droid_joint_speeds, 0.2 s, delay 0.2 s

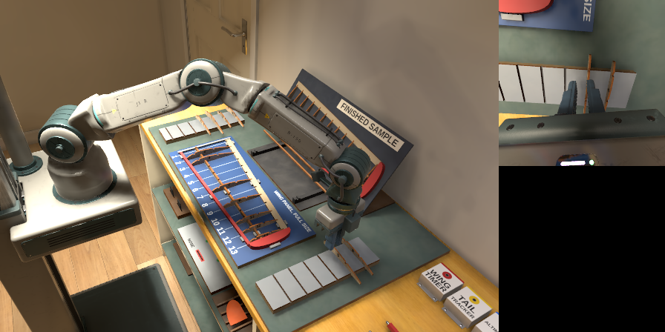R joints 29 61 -32 59 29 67 23, 546 -462 75, -1 0 -100, 99 16 -1, 15. Torso joints 540. Base. Camera 66 -926 801, 37 69 -62, 89 -46 2

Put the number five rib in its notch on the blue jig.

[0.06, 0.09, 0.02, -0.13, 0.04, 0.04, 0.10, 0.87, 0.000, 0.000, 0.000, 0.00]
